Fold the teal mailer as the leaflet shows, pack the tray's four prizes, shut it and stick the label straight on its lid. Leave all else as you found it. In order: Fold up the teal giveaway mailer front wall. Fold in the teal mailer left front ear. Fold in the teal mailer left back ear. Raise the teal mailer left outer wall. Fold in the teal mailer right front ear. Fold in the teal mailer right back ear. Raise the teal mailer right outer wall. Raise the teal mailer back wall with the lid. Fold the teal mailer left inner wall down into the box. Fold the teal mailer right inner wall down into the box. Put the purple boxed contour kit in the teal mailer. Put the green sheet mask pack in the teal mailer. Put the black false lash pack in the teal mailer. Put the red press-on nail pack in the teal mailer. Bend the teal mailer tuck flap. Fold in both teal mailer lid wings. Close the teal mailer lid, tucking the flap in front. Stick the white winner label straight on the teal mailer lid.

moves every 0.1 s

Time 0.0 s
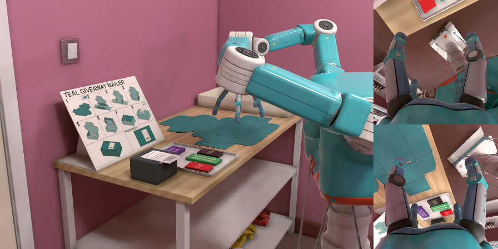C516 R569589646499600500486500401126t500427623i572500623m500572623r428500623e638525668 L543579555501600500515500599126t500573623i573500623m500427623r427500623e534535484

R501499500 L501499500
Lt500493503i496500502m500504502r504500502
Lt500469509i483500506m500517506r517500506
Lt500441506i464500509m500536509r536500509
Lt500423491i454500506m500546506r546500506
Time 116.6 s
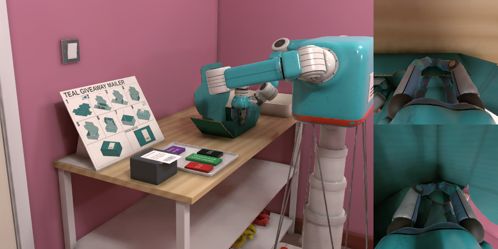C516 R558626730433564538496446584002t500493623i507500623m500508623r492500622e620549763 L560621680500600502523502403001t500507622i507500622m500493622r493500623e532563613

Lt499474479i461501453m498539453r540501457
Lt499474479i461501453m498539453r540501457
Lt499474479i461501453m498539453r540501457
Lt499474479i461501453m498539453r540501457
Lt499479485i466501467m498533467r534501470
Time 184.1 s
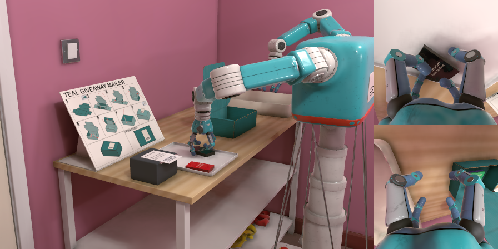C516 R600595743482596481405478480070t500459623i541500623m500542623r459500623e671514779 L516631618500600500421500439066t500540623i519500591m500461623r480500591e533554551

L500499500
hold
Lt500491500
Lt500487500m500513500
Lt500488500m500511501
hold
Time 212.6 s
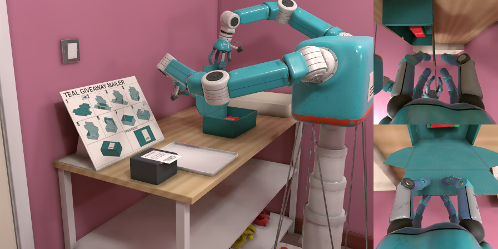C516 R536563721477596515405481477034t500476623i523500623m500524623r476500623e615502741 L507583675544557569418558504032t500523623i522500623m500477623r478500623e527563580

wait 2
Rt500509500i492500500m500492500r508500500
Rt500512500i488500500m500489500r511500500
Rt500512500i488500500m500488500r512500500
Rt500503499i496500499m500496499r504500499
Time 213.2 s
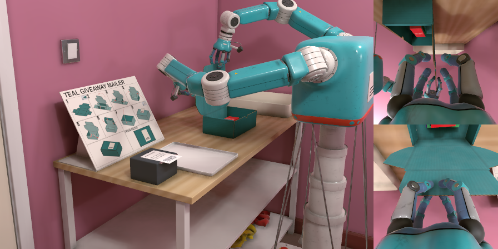C516 R536563721477596515405481477019t500485624i517500624m500517623r483500623e615502741 L507583675544557569418558504032t500523623i522500623m500477623r478500623e527563580

Rt500506497i491500496m500491496r509500496
Rt500510495i487500493m500487493r513500493
Ri487500494m500487494r513500494
Ri488500494
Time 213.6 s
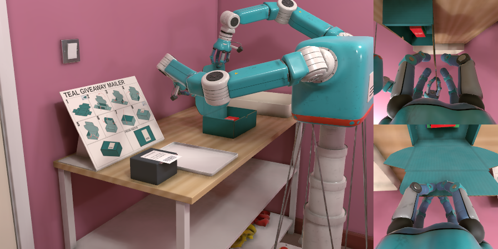C516 R536563721477596515405481477005t500491621i510500622m500510621r490500621e615502741 L507583675544557569418558504032t500523623i522500623m500477623r478500623e527563580

R507498496502500503500
R518499488505501508500
R523500485507501511500
R519502487508500512500t500505497
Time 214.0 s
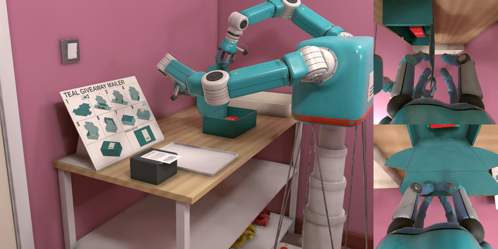C516 R542563717468592521407473476004t500492622i510500622m500510621r490500622e619496742 L507583675544557569418558504032t500523623i522500623m500477623r478500623e527563580

R513504491509500513500e510482492
R510506493509500513500e507484489
R509508494509500513500e503489488
R508511495509500513500e498493487
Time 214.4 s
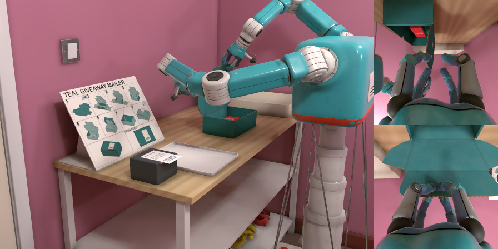C516 R546564715452582531413459472004t500492621i509500621m500510622r490500622e623489739 L507583674544557569418558504032t500523623i522500623m500477623r478500623e527563580

R506514497509501512500e494497486
R503516499508501512500e490503486
R501518500509501512500i491501495
R502518500509501512500t500503499i491501495r511501494
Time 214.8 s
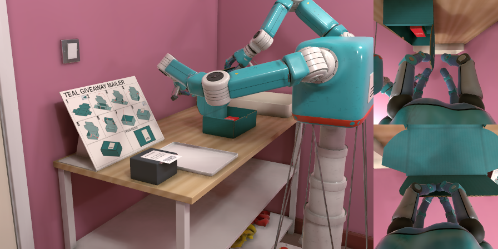C516 R548567713436565541423446466003t500493621i508500621m500509621r491500621e620489732 L508583674544557569418558504032t500523623i522500623m500477623r478500623e527564580

R503517500509500512500
R502516500509500513500
R501517500509501513500t500505497i491501495r510501495
R501517501509501512500
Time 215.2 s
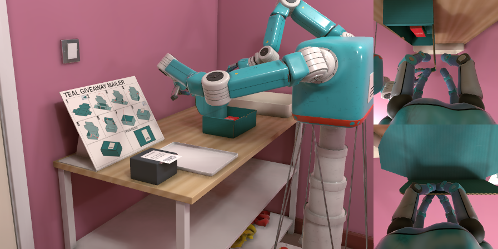C516 R548574713424542549437436457004t500492622i509500621m500509621r491500621e612495726 L507583674544557569418558504032t500523623i522500623m500477623r478500623e527563580

R501516501509501512500e478523480
R501516501509501512500e479525479
R501512501507500510500
R501507501
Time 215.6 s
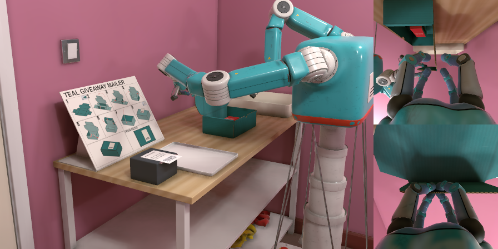C516 R548578712418521553449431449005t500491622i509500622m500509621r491500621e604504718 L507583674544557569418558504032t500523623i522500623m500477623r478500623e527563580

hold
hold
hold
hold
R502503501t500505497i492500495m500493496r508500496
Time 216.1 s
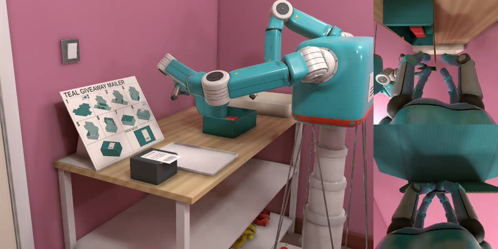C516 R548579712417520553450430448005t500491622i509500622m500509621r491500621e604505718 L507583674544557569418558504032t500523623i522500623m500477623r478500623e527563580

R504504500t500498499i500500498m500500499r500500499
R503506500t500490500i509500500m500509501r491500501
R502507501t500488501i512500501m500512502r488500502
R501505501499501498500t500489502i512500502m500513503r487500503
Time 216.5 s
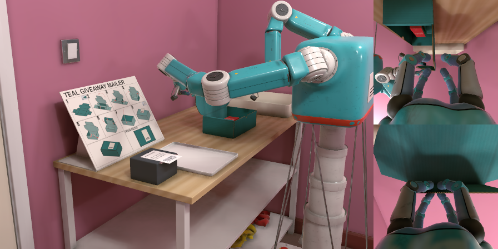C516 R550581712417520553450430448019t500483622i515500622m500515622r485500622e603506718 L507583675544557569418558504032t500523623i522500623m500477623r478500623e527563580

R500504500t500495501i507500502m500510502r490500502
R500504500499500497500m500507501r493500501
R500505500498500496500
R500507501497500495500
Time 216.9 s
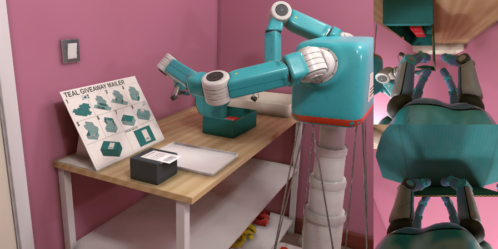C516 R550582712418524552448431450034t500478623i522500624m500525624r475500624e603506719 L507583674544557569418558504032t500523623i522500623m500477623r478500623e527563580

R499508501496500494500r501500499
R498508501497501494500i499500500m500498500r503500499
R498509502497501495500m500497500r504500499e499503502
R497510502497500495500m500495499r505500499
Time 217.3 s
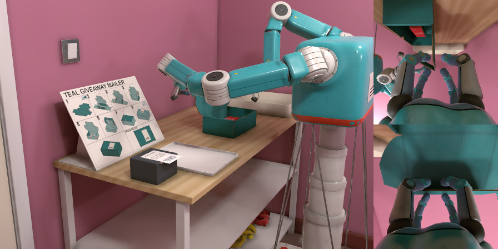C516 R549586712421533551442433454036t500478623i522500624m500527624r473500624e604506721 L507583675544557569418558504032t500523623i522500623m500477623r478500623e527563580

R497509502498500495500m500494499r506500499
R501500500m500493499r506500499
R505490497r505500499
R507481496m500494499r504500499
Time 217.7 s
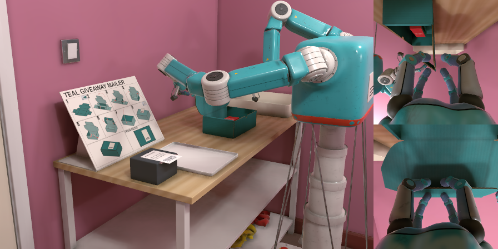C516 R549587712422537550440434455032t500478623i522500624m500524624r478500623e605505722 L507583675544557569418558504032t500523623i522500623m500477623r478500623e527563580

R506477497
R505476497m500496499e511481500
R505476497m500497499r501500500e512480499
R508479494498500497500m500498499e514481502
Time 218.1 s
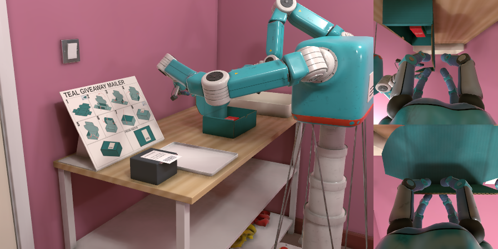C516 R552577711422537550439435455028t500478623i522500624m500519623r480500622e610497722 L507583675544557569418558504032t500523623i522500623m500477623r478500623e527563580

R512482492495500494500m500501500r498500501
R516482494494499490500m500502500
R518481497494496487500m500503500
R517484503494493487500
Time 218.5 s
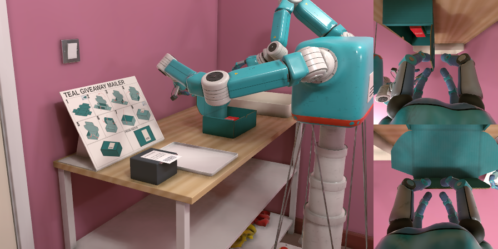C516 R557570708427550546432439458029t500478623i521500624m500520623r479500623e619488728 L507583675544557569418558504032t500523623i522500623m500477623r478500623e527563580

R515487510494491487500
R513490515495490488500
R511492516496490489500e532492528
R507495510498493493500
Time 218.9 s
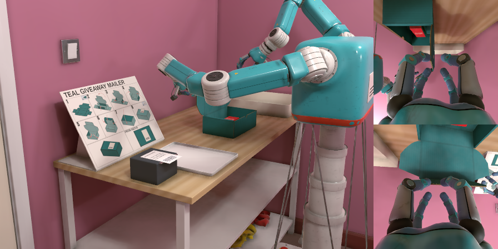C516 R564566714434568530427451452030t500478623i521500624m500522623r479500623e634483742 L507583675544557569418558504032t500523623i522500623m500477623r478500623e527563580

hold
hold
hold
R505496509498496495500
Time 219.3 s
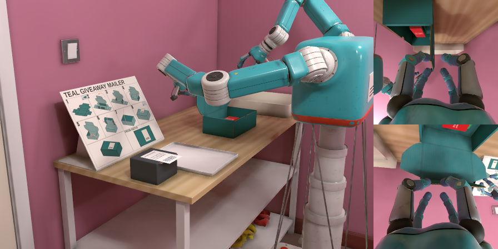C516 R565566715434570528427452451030t500478623i521500624m500522623r479500623e635482743 L507583675544557569418558504032t500523623i522500623m500477623r478500623e527563580

R509493517497491490500
R511491519496489488500
R510492518496488489500
R508494518496486491500
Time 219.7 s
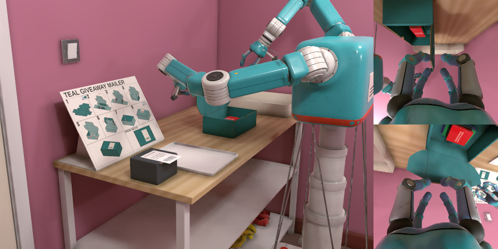C516 R569563722444581515428461442030t500478623i521500624m500522623r479500623e648483753 L507583675544557569418558504032t500523623i522500623m500477623r478500623e527563580

R507497521496485493500e524511522
R505500521496484497500
R503503519497483500500
R501505518498483503500
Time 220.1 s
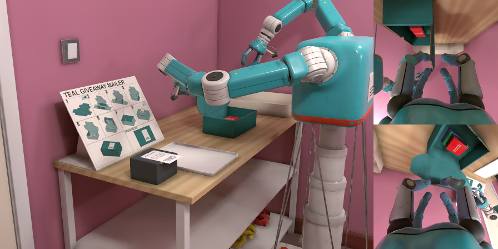C516 R571564730448585499439462430030t500478623i521500624m500522623r479500623e658490763 L507583675544557569418558504032t500523623i522500623m500477623r478500623e527563580

R499506517497484505500
R498507516497485506500
R498508516497485507500
R498508516498484507500
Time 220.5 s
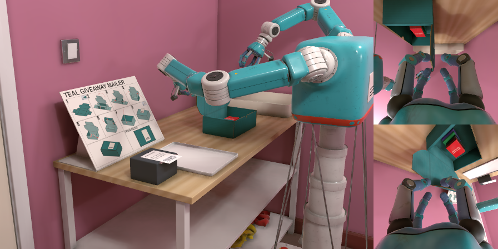C516 R570568737444580479463454419030t500478623i521500624m500522623r479500623e664501772 L507583674544557569418558504032t500523623i522500623m500477623r478500623e527563580

R498507516498484507500
R497508516497484507500
R497508516497485507500
R498508516498485507500
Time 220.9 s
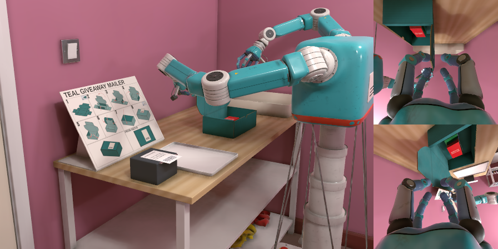C516 R568572744444573462488447416030t500478623i521500624m500522623r479500623e668514779 L507583675544557569418558504032t500523623i522500623m500477623r478500623e527563580

R498508516498484508500
R497508515497484507500e497524507
R497508515497484507500
R496508515497485507500
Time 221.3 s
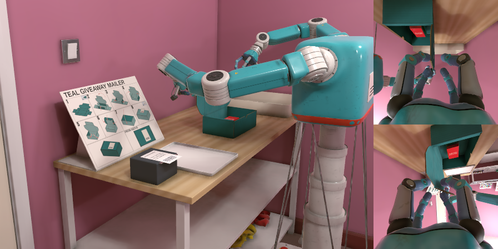C516 R567575751448565445514443419030t500478623i521500624m500522623r479500623e666525782 L507583675544557569418558504032t500523623i522500623m500477623r478500623e527563580

R495510514497485507500e487530504
R491511512498486507500e483531502
R487511509498488506500e478530500
R485509503499493503500e479525498 Le500499500
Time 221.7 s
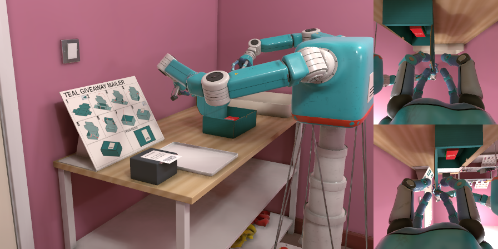C516 R563580756455558432536442427030t500478623i521500624m500522623r479500623e659538783 L507583675544557569418558504032t500523623i522500623m500477623r478500623e527563580

R487507498e484517498
R493504498 Le500500500
R498500499e499502499
hold
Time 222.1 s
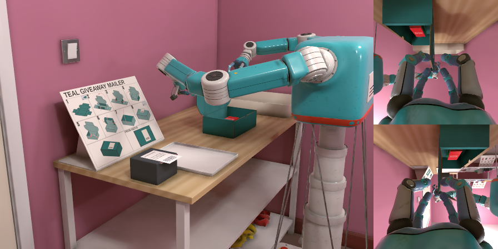C516 R559582756456557431537442428030t500478623i521500624m500522623r479500623e654542782 L507583675544557569418558504032t500523623i522500623m500477623r478500623e527562580

hold
R498503495 L504504504
R496506489e498511499 L508507508
R496509485 L511509510
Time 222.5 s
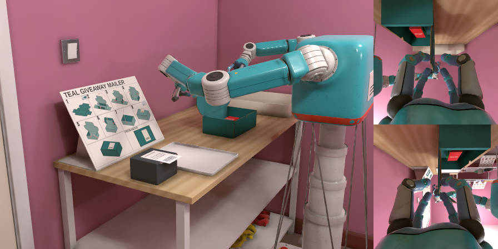C516 R558585753456558431537442427030t500478623i521500624m500522623r479500623e654545782 L509585676544557569418558504032t500523623i522500623m500477623r478500623e528564581

R495509484 L512509511
R495509485 L511509511
R496507488 L508507508
R498503493 L505503505
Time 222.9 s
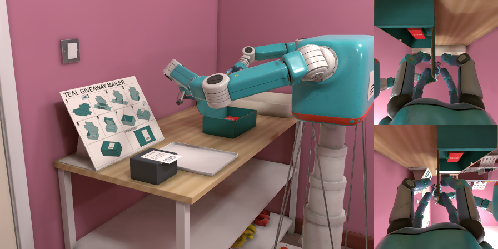C516 R556589747455557431537442427030t500478623i521500624m500522623r479500623e652548781 L513589681544557569418558504032t500523623i522500623m500477623r478500623e528567583

hold
L501498499
hold
R501499500t500504500i495500500m500497501r504500500 Lt500496500i495500500m500504500r504500500
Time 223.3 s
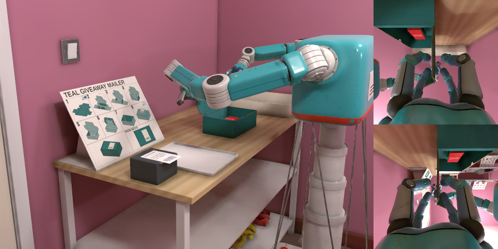C516 R555589747455557431537442427030t500478623i521500624m500522623r479500623e651548781 L513589681544557569418558504032t500523623i522500623m500477623r478500623e528567583

Rt500512500i488500500m500489501r512500500 Lt500489500i488500500m500512500r512500500
Rm500489500 Lt500489500i488500500
Rt500505500i493500499m500494499r506500499 Lt500498500i496500499m500503499r503500499
Rt500502499i496500498m500496498r503500498 Lt500495498i490500496m500509496r508500496
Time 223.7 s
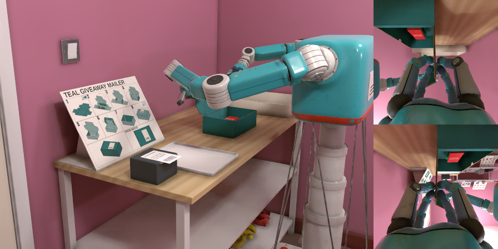C516 R555589747455557431537442427011t500489623i512500624m500513623r488500624e651548781 L513589681544557569418558504013t500513623i513500624m500487623r487500623e528567583

Rt500505498i491500496m500492497r507500497 Lt500491496i486500493m500513494r513500494
Rt500508496i487500493m500488494r512500494 Lt500490496i486500493m500514494r514500494
Lm500510495r511500495
Rt500506497
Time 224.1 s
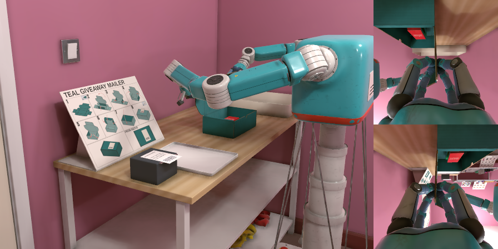C516 R555589747455557431537442427004t500491622i509500622m500509621r491500622e651548781 L513589681544557569418558504004t500509621i508500622m500492621r491500621e528567583

Rm500492496e502506500
Re502515499
Ri489500494r510500494e501520498
R501498499m500491495r511500494e501518498
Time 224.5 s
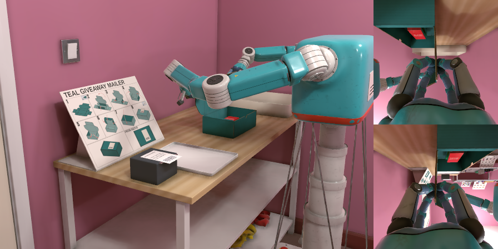C516 R555589747455558431537442427004t500491622i509500622m500509622r491500622e652553781 L513589681544557569418558504004t500509621i508500622m500492621r491500621e528567583

Rt500506496e501519497
R502498499500501500500e502518497 L501498499500499500500
R504498498500507500500t500507496i488500493m500490495e512509501 L504499498500492500500
R506498496500514500500 L507499496500485500500
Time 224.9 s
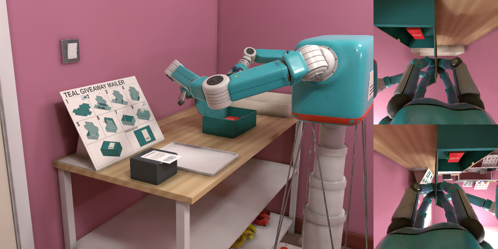C516 R556589746452558434533442426004t500491622i508500622m500508622r491500622e654560780 L514589681541557571418558500004t500509621i508500621m500492621r491500621e529567581

R509498494500518500500 L510499494500482500500
R510499493500519500500 L511499495500482500500
R509499492500518500500 L511500495500482500500
R508499491500518500500i490500494 L511500496500482500500e502491478
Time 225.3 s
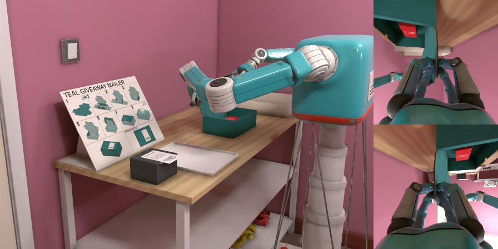C516 R559589744436558449512443419004t500491622i507500622m500509622r491500622e665555783 L517589679520557579421558478004t500510622i508500621m500492621r491500621e530567569

R507499490499518500500 L512500497500482500500e500487484
R506499488499518500500 L512499499500482500500e500490489
R505499487499518499500e503495501 L512499501500482500500
R503499487499517499500 L512499503500482500500
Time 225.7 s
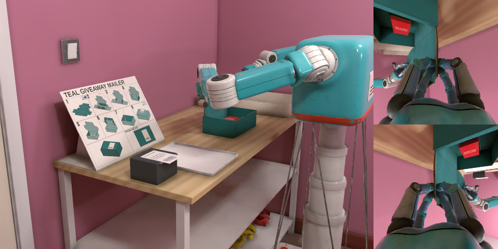C516 R561590740425558469490442419004t500491622i508500622m500508622r492500622e669549784 L521590679497558582430557457004t500510622i508500621m500492621r491500621e531563563

R501499487500518500500 L513498505500482499500
R499498487500519500500 L512498507501481499500
R497498488500519500500 L511498508501482500500
R496498488500518500500 L511497509500482500500
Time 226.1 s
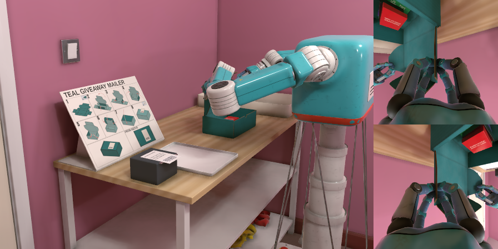C516 R562589737419558488470442424003t500491622i508500622m500508622r491500622e665559782 L525590680478558579443558442004t500509621i508500621m500492621r491500621e532570567

R496498487500517500500 L511497510500483500500
R496498486500516500500t500506497i489499494r512499493 L511497511501484501500i491500495r511500493
R494498486500516500500 L511497511501484501500
R493498486500515500500i489499494m500490494r513499493 L510496512500485500500t500496498
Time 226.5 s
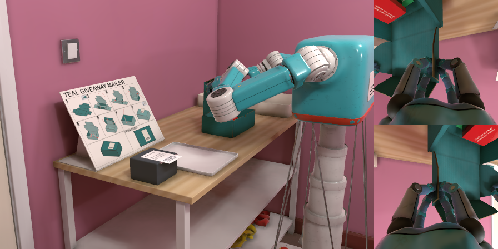C516 R560589732419557512449442436003t500492621i509500623m500508622r490500622e653568778 L528589683455557569463558427003t500508621i508500622m500492621r490500621e533578579

R492499486500515500500t500505497i488499494r513499493 L509497513500486500500
R492499487500514499500i488499493r513499493 L509498513500486501500t500497498
R493499487500512499500r513499493 L509497513500488501500t500496498i489500494r511500495
R494499488501509499500t500505497i487500492 L509497512500491500500
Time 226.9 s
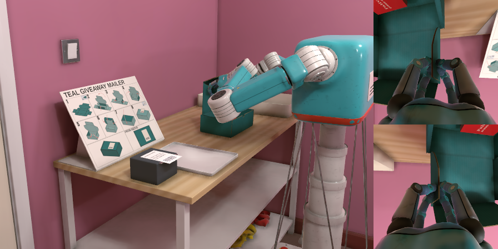C516 R557588729424557531436441451002t500493621i509500623m500509622r489500622e640573770 L530589687440557556482558421003t500508621i509500622m500492621r489500622e535581593

R496500490501504499500 L507497509500496500500
L506497506r512500494
L506497504499503501500
R499499494 L505498504
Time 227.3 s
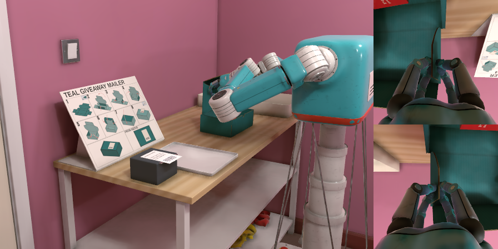C516 R557588728426557536433441455002t500493621i509500623m500509622r489500622e636574767 L531589688436557552487558420003t500508621i509500622m500492621r488500622e536582597

Rt500503498i490500494m500492495r510500495 L505498504t500497498i490500493m500508495
R502500494501494499500t500501499i497500498m500497498r504500498 L506499502499505500500t500504500i498500497m500500498r504500497
R506501495501492499500t500499500i501500500m500501500r499500500 L507500498499508500500t500517502i514500500m500485501r489500500
R507501498500489499500t500498500i502500500m500502500r498500500 L505500496499512500500t500524502i524500501m500475502r479500501
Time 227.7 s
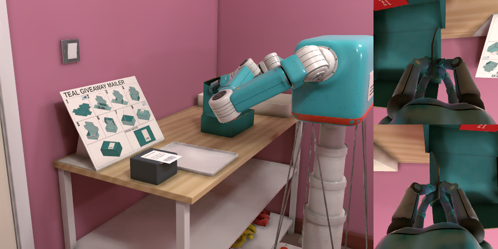C516 R558589728425557533435441452004t500492621i510500623m500509622r488500623e638574769 L532590687439557554484558420010t500512621i511500622m500489621r486500622e536582595

R507501504500485499500t500497500i504500500m500504500r497500500 L499498493499515501500t500522502i525500501m500476503r478500502
R508499511501483499500t500496500i504500500m500505500r496500500e535484522 L494498489499517500500r480500501
R509498514501482499500t500485501i515500499m500513501r487500500 L492498488499518500500i508500500r486500500
R509495515500481500500t500474501i521500500m500520501r479500500 L491495486500518500500t500502500m500497500r490500499
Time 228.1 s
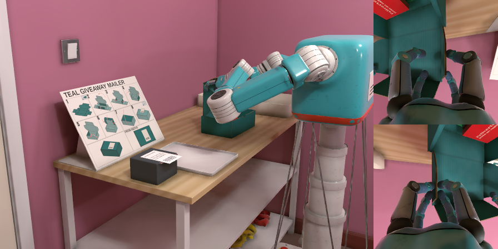C516 R561589731419557515447442438015t500486622i515500623m500515622r483500623e652568777 L530589683453557567465558426054t500534623i534500623m500467623r463500623e533578581

R511493516500481500500t500471500i520500500m500520501r482500501 L492493484500518500500r500500499
R513490517500481500500t500485500i513500500 L492490482499518500500r505500500
R514487516500481500500t500498500i506500500 L493489481499518500500
R514486517500481500500t500504501 L492487481500518499500
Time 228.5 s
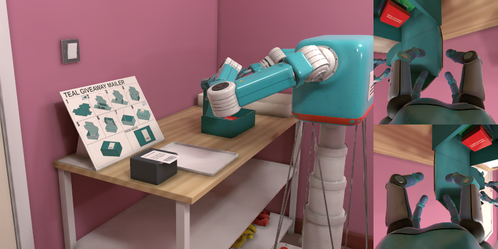C516 R566586738419558491467443425058t500462622i534500623m500533623r466500623e670555783 L527586676473558577446557438056t500535623i535500623m500466623r463500623e532568564

R514486518499482501500 L491486480500518499500
R511487517499483501500 L490488483500517500500
R507488517500484500500 L490490487500515500500
R501494516498485502500e509499500 L489496492503515499500
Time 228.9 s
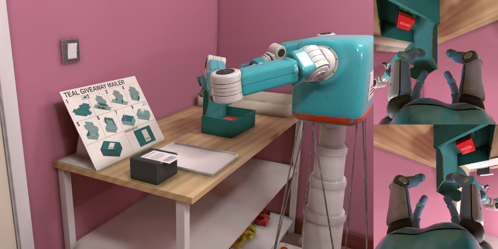C516 R571581745424558470488442419056t500465623i534500623m500534623r465500623e680540784 L523581669493558581432557454056t500535623i535500623m500466623r465500623e533556553

R496504514496486506500 L488503499507515498500e502505497
R493509512494486508500 L487508503509514497500
R492509511494486508500 L488510503510513497500
R493510510493486508500 L488510501510514498500
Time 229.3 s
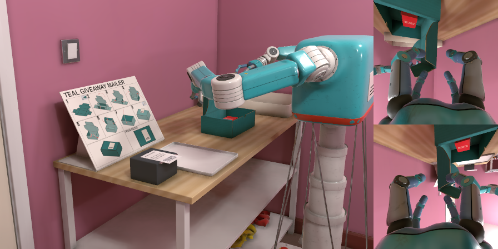C516 R568583750427549452507436423056t500465623i534500623m500534623r465500623e679553784 L518583669511549587428564473056t500535623i535500623m500466623r465500623e534563554

R493509510493486509500 L488509501510514498500
R493509510494486509500 L489509502510514497500
R493509510494486508500 L489510503510514497500
R492509510493487508500 L488509503510514498500
